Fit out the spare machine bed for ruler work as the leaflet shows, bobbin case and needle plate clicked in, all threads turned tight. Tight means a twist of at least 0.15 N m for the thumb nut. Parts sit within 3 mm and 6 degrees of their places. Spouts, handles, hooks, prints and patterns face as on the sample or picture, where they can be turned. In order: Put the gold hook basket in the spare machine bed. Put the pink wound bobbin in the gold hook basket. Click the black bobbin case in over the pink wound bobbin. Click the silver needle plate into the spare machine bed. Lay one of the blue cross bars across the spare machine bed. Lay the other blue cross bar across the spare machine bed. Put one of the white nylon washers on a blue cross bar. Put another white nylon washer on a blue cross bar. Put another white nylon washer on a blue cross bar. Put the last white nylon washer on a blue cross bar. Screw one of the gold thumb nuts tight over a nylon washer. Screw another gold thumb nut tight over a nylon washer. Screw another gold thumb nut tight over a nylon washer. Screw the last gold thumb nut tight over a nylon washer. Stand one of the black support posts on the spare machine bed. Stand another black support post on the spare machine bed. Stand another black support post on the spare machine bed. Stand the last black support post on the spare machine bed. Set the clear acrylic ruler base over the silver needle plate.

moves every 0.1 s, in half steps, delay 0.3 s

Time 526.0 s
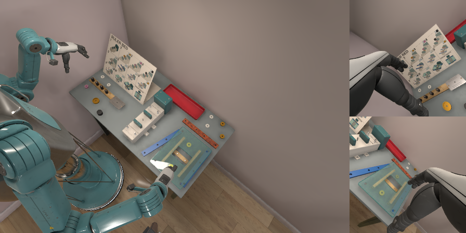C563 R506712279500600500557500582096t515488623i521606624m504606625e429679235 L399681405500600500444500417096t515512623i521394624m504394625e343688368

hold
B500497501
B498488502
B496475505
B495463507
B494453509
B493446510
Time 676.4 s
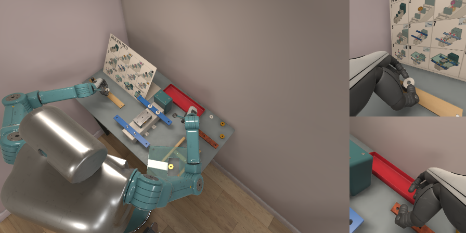C563 R539753375475595517560501580021t517522607i517572608m506544574e536731278 L419754412538592507518501402011t518472607i518437608m506455563e337702357

R564528510507552502500 L557488411500518503500m500500503e531514512
R564528513506552501500 L557490411500518503500i500503499e537516513
R565528514506552501500 L557492411498518501500m500500502e544520512
R563528516507550500500 L557494411498518501500e550524511
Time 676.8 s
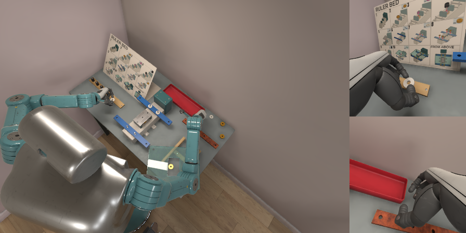C563 R554758377482594528586501552021t517522607i517572608m506544574e532734281 L430751393537593502505501400011t518472607i518437608m506455564e341706358

R562528517507550500500 L557496411500518503500e557526510
R559524519506548498500 L553498417500516503500
R553522518504546499500 L549502425498514501500
R545520517504538499500 L538508440498512501500
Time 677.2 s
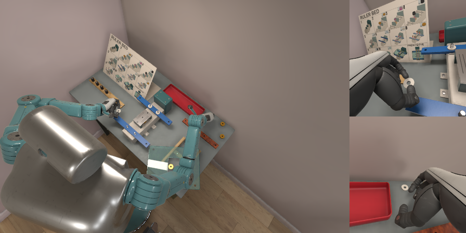C563 R566764380491593537598501521021t517522607i517572608m506544574e528734287 L440749376536593498494500400011t518472607i518437608m506455566e348709360

R534514512503528498500 L525516459498508501500
R520508507502518499500 L513516478500506500500
R508502504502508499500 L506508491
hold
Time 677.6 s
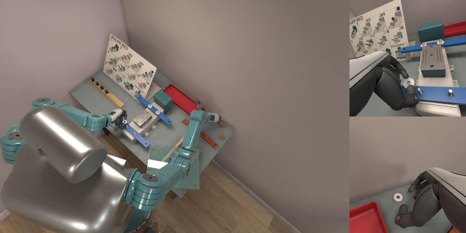C563 R578769384504591541599500489021t517522607i517572608m506544574e525731298 L450749360534594494483500401011t518472607i518437608m506455566e360715360

R500500500
hold
hold
L501504504496498495500
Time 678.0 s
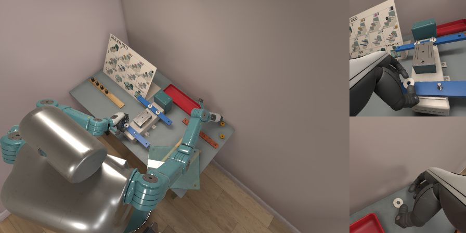C563 R581770385508591542598500481021t517522607i517572608m506544574e524729301 L452751357534594493480500402011t518472607i518437608m506455566e362717359

L502508506494498492500
L501510504
L501510502
L500512500
L499512498e496500501
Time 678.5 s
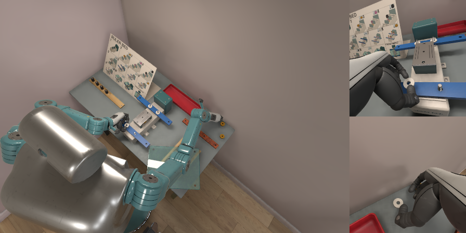C563 R581770385508591542598500481021t517522607i517572608m506544574e524729301 L452752358537592491481498402011t518472607i518437608m506455566e360717359

L499512498e496498501
L500512500
L501512502t500497498i501503499m500501501
L500512500
